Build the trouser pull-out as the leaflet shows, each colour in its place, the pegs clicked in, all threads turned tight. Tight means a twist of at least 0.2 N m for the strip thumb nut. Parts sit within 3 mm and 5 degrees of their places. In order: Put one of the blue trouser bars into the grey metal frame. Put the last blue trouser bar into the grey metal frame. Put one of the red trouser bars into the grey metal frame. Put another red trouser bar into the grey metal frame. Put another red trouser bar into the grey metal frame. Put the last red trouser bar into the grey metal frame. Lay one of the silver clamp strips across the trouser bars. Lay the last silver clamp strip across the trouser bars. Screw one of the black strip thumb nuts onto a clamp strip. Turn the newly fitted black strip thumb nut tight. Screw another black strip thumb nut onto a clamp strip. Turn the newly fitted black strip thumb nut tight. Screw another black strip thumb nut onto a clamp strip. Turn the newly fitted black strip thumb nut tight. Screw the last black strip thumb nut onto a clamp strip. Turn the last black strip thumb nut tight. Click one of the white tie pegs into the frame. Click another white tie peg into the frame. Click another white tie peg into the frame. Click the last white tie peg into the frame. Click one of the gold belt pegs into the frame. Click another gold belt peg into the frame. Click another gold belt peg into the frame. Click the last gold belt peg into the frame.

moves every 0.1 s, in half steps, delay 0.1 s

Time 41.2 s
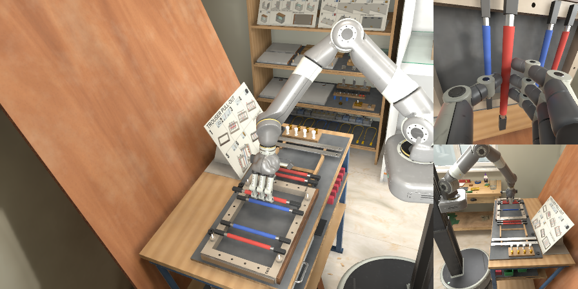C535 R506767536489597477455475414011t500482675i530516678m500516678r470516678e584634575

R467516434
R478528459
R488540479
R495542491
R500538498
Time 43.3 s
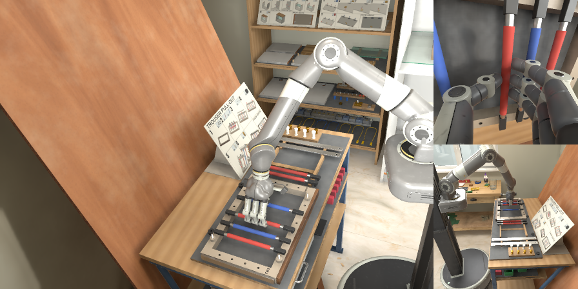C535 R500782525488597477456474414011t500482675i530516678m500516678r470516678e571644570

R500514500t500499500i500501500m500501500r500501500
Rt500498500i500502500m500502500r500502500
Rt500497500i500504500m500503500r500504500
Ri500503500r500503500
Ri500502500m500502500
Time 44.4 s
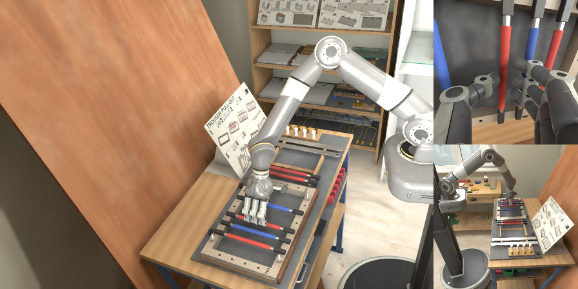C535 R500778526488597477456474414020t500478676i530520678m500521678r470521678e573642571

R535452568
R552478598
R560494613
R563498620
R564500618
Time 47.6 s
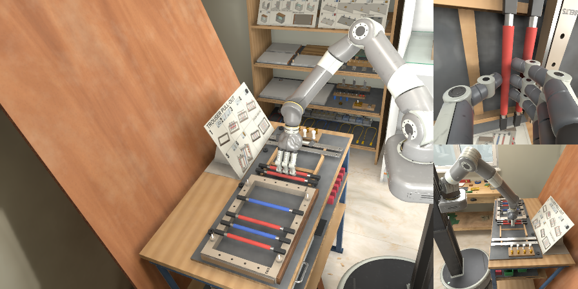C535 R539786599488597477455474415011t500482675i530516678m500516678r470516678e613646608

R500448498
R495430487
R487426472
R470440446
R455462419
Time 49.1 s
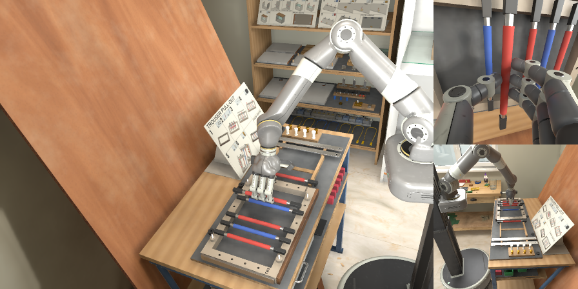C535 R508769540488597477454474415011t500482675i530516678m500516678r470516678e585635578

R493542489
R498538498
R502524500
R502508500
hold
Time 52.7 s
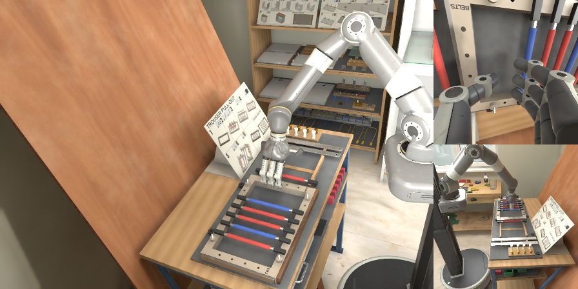C535 R522769567487596477456474414021t500477676i530521678m500521678r470521678e601633591

R552506596
R540520577500500498500
R528534553
R513542528
R505538511
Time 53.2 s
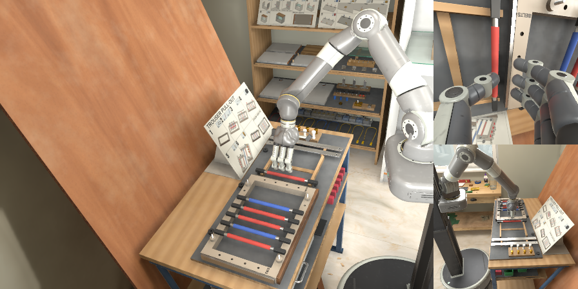C535 R535773590488596477456474414021t500477676i530521678m500521678r470521678e613637601

R502524502
Re500508504
hold
hold
R500516498
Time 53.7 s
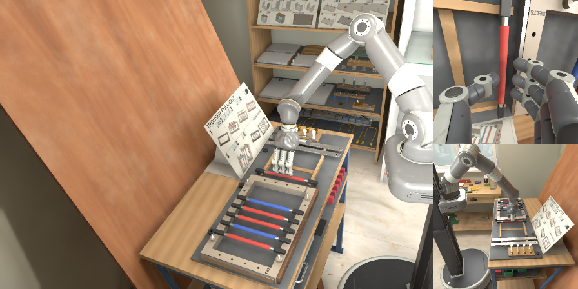C535 R535778591488597477455474414021t500477676i530521678m500521678r470521678e612641603

R500532498500502500500t500504500i500495500m500497500r500496500
R500538498t500505500i500494500m500496500r500495500
R500532500i500494499m500496500r500495500
R500518500t500505500i500496499m500496500r500495500
Rt500499500i500499500m500496500r500499500
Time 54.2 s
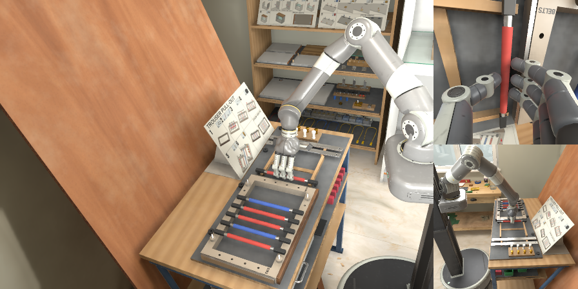C535 R535786591488597477455474415015t500480676i530516678m500518678r470517678e609645605

Rt500502499i500498499m500499500r500498499
Rt500507497i500495498m500498499r500496498
Rt500513495i500493497m500496498r500493497
Rt500514495i500492498m500495498
R500496500r500493498
R500474500m500495498
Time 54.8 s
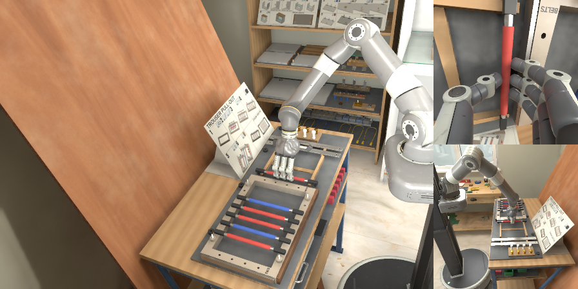C535 R535786591488597477455474415011t500482675i530516678m500516678r470516678e609645605

R500450498t500512495i500492497r500492497
R495430489
R488424477
R473434451
R460452425
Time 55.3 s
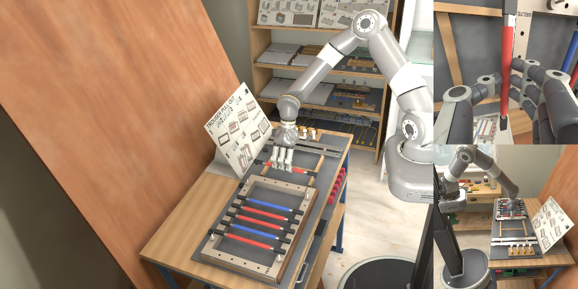C535 R533770587488597478455474415011t500482675i530516678m500516678r470516678e613636600

R450474406
R447494398
R453510412
R465520434
R478532457
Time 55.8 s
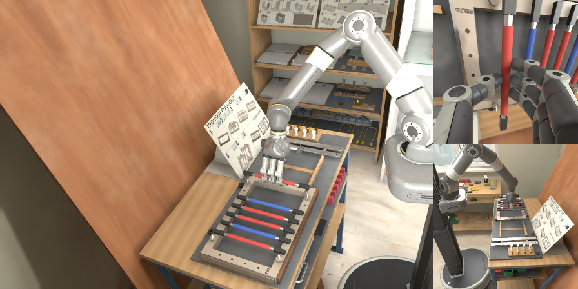C535 R520767563488597478455475415011t500482675i530516678m500516678r470516678e601632589

R488542477
R493544489
R498540498
R502522500
R502506500
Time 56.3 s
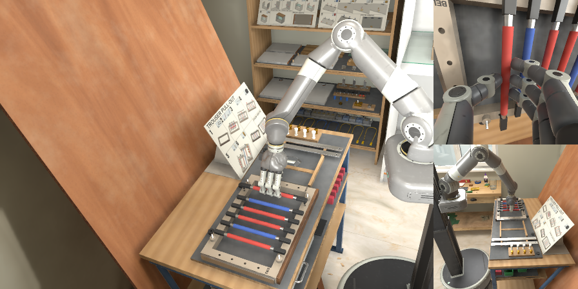C535 R518778558488597477455474415011t500482675i530516678m500516678r470516678e591639588

hold
hold
R500500500
R500502500498500498500
R500506500
R500508502
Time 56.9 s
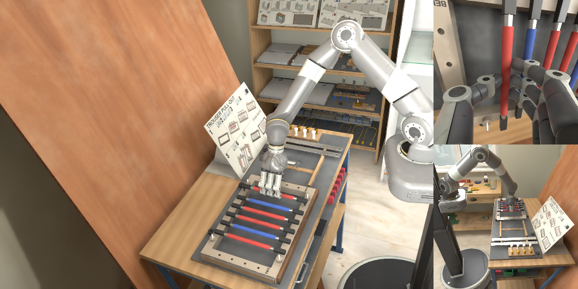C535 R518779558489597477454474415011t500482675i530516678m500516678r470516678e591639589

R500508500
R500508500
hold
hold
hold
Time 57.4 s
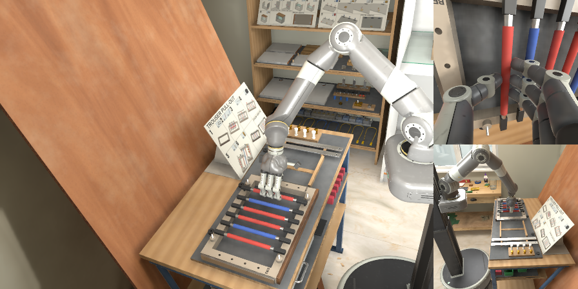C535 R518781558489597477454474415011t500482675i530516678m500516678r470516678e590641589

R502510498t500509497i500494498m500496499r500494498
R500520500t500503499i500498499m500499499r500498499
R500516500t500499500i500501500m500501500r500501500
Rt500498500i500502500m500502500r500502500
Rt500497500i500503500m500504500r500503500
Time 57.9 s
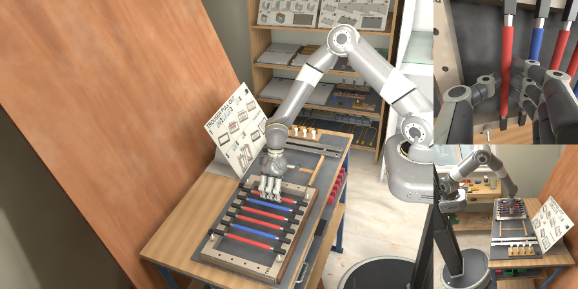C535 R518784558489597476454474415013t500481676i530516678m500517677r470517678e589642590

Ri500503500r500503500
Rm500501500
Ri500503500r500502500
R500496500t500496500i500504500m500503501r500504500
R500474500i500504500
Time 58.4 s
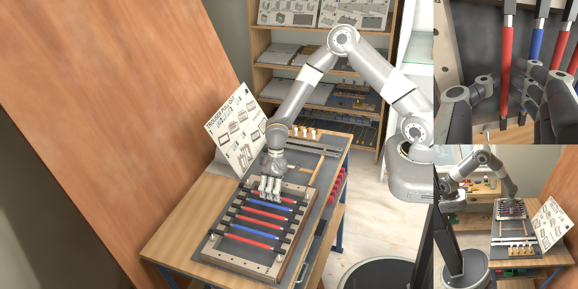C535 R518784558489597477454474415019t500478676i530521678m500520678r470521678e589642590

R502450502t500496500m500504500
R509434513502500500500
R515432530504500498500
R530452560507500495500
R545474585509498493500e547480513
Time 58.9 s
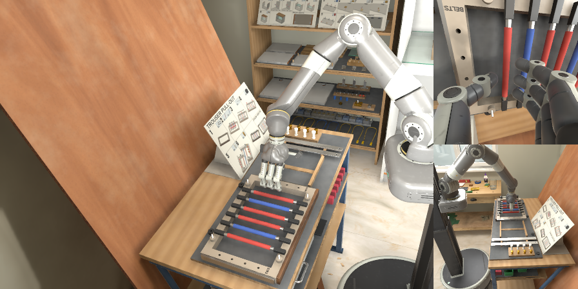C535 R520769563489597479454477414027t500474676i530524679m500524678r470524678e597634587

R555490605511500493500
R558498611513500493500
R558500611513500493500
R558500611513500493500
R560500611513500491500
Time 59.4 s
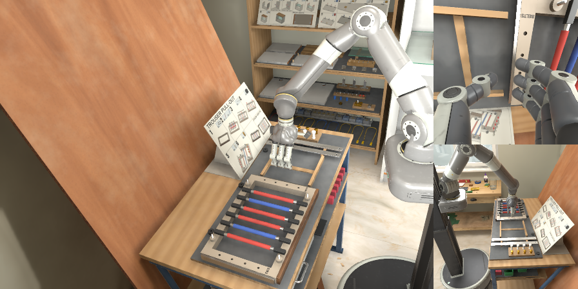C535 R536767593495599490454489412027t500474676i530524679m500524678r470524678e609629590

R558500611515500492500
R558500611515500492500
R558500611515500494500
R555502609515500494500
R552506598513500493500e514510518
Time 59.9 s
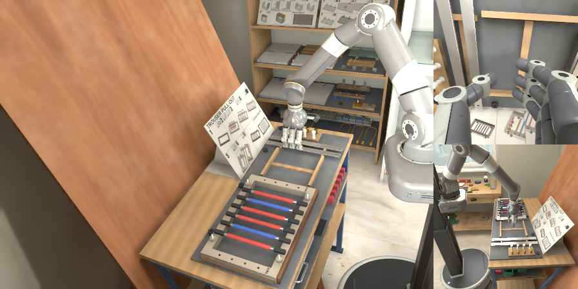C535 R554767627502600503453504412027t500474676i530524679m500524678r470524678e616629594

R538522575511500495500e508520523
R527542549508500497500
R513548526
R503542508502500498500
R498524502
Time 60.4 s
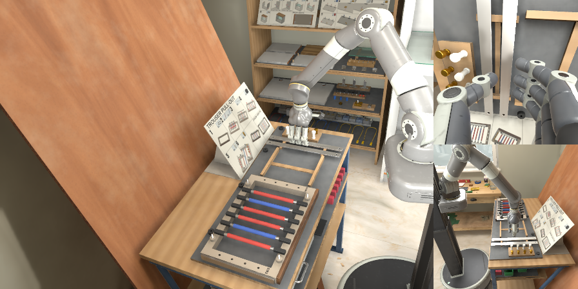C535 R561776639504600509454510412027t500474676i530524679m500524678r470524678e617634599

hold
hold
hold
R500516498
R500532500
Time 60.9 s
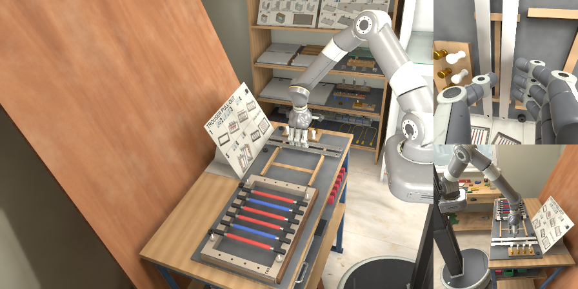C535 R560778639505599509454510412027t500474676i530524679m500524678r470524678e615636600

R500534500
R500528500
R500526498
R498524498
R497514494
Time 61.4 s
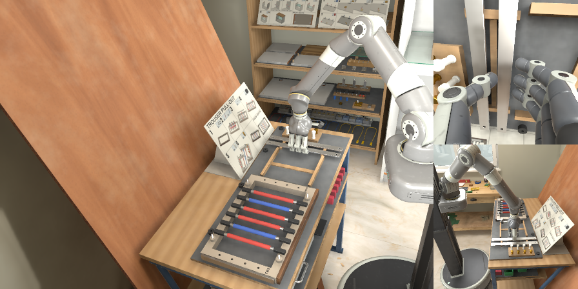C535 R560787639505599509454510412027t500474676i530524679m500524678r470524678e612641603

R495504487496500502500
R496502485491500505500
R497506492487500509500
R498506498483500508500t500502500
R498508498483500508500
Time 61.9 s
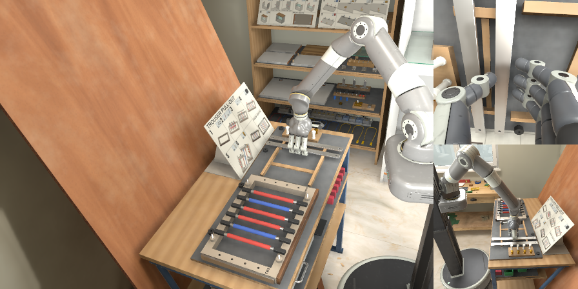C535 R560788637501600502453503412030t500471676i530524679m500524678r470524678e615643606

R498508496487500507500t500501500i500494500m500496501r500494500
hold
Rm500495500
Rt500504499i500499499m500499499r500500499
Rt500513496i500496498m500496498r500496498
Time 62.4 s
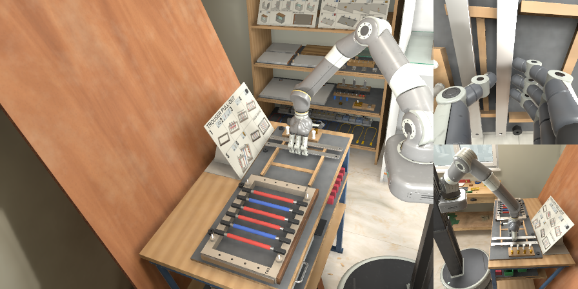C535 R559789637498600495453495412025t500472676i530519679m500520678r470519678e620646610

Rt500522492i500491496m500492496r500492496
Rt500524490i500488495m500490496r500488496
Rt500522491m500490496
Rt500522491i500487495m500489496r500487495
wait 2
R500472500
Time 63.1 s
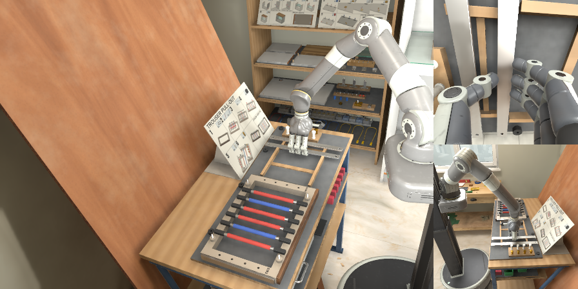C535 R559789637498600495453495412020t500476675i530519678m500519677r470519677e620647610

R498444498
R497426488500496500500
R493424469500488500500
R486436440500478500500
R480454411500468498500
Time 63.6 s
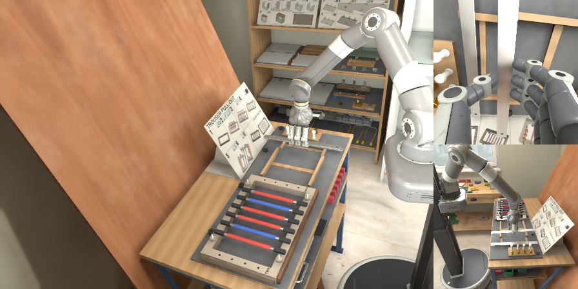C535 R558771630497600496462495408020t500476675i530519678m500519677r470519677e624634602

R474476387500460498500e487468468
R469492374498454500500e481478474
R470500370498452500500e471484473
R470500370498452500500
R470498368498452500500
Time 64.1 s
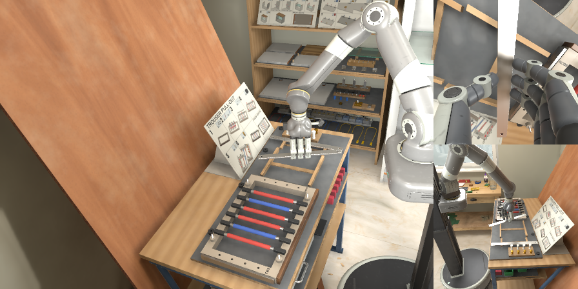C535 R551769599500600495500495400020t500476675i530519678m500519677r470519677e619628594

R470498370500452500500
R470500370500452500500
R470500368498452500500
R470498370498452500500
R470498370498454500500
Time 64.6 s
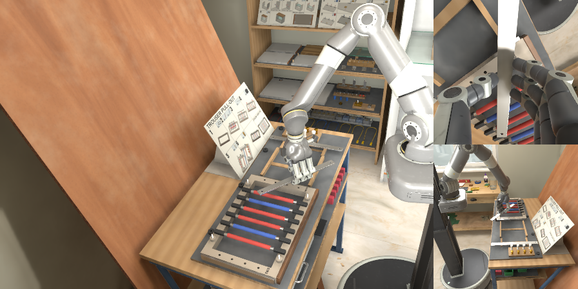C535 R542768563502600496545495411020t500476675i530519678m500519677r470519677e606626585

R470500370500452500500e437516469
R470500370500452500500
R471498374498456500500
R474500385498458500500
R478506405498464500500
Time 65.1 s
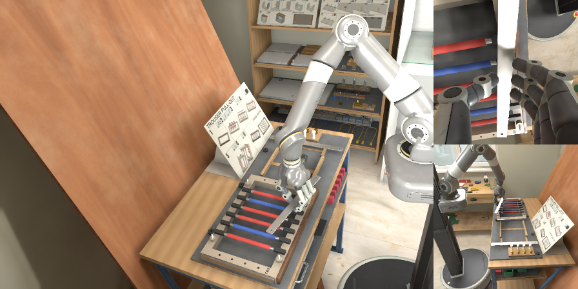C535 R534768527505600497579495439020t500476675i530519678m500519677r470519677e588630575

R486514430498474500500
R492526463500488502500
R497534490500496502500
R500524500
hold
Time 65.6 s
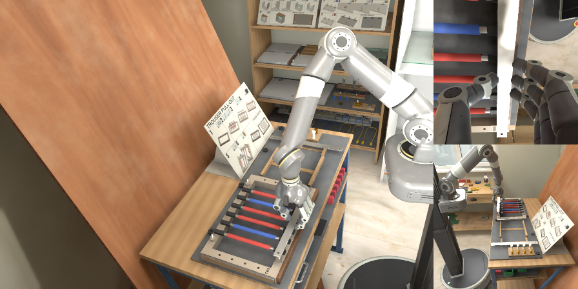C535 R532775514505600498588494453020t500476675i530519678m500519677r470519677e577636567

hold
hold
R502500502
R504502504
R502504502
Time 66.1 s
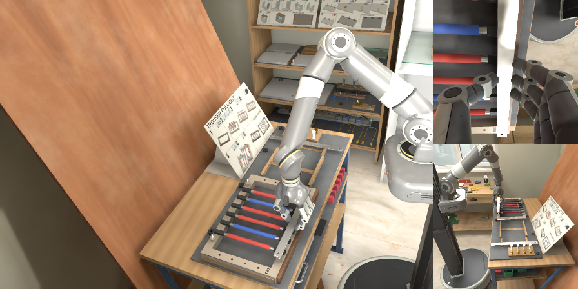C535 R532775515505600498588495453020t500476675i530519678m500519677r470519677e576637568

R500504500
R500508500
R500508500
R500504500
hold
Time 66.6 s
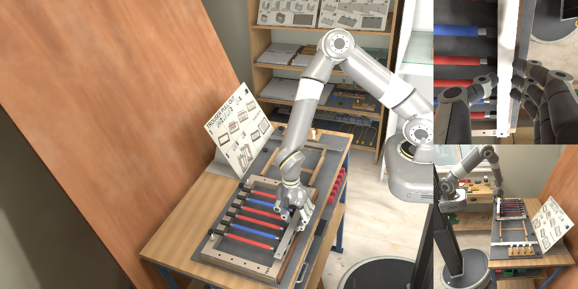C535 R532777515505600498588495453020t500476675i530519678m500519677r470519677e575638568

hold
R500506500
R500516500t500517494i500491497m500491497r500490497
R500518500t500506498i500497499m500497499r500497499
R500516500t500499500i500501500m500501500r500501500
R502508500t500498500i500502500m500502500r500502500
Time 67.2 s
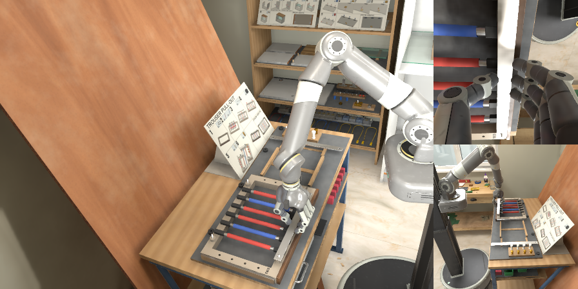C535 R532780515505600498588494453021t500475675i530519678m500519677r470519678e574639567

Rt500497500i500503500m500503500r500503500
hold
hold
Ri500502500m500502500r500502500
Rt500501500i500503500m500502500r500503500
R500496500t500502500i500501500m500501501r500501500
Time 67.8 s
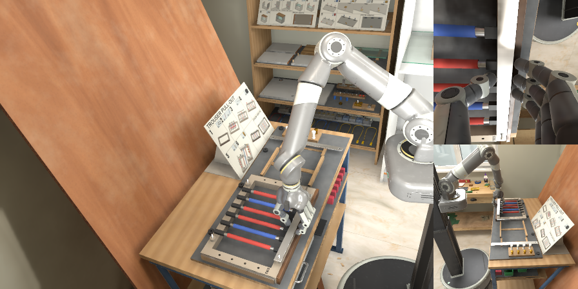C535 R532781515505600498588495453029t500471676i530523678m500523677r470523678e573640567

R500474500i500499500m500499501r500499500
R502450504500502500500i500499500m500500501r500499500e529476511
R506438521500506500500t500503499i500498499m500498499r500498499
R511440545500514500500t500501500i500501500m500501500r500501500
R520460579502526502500m500501500
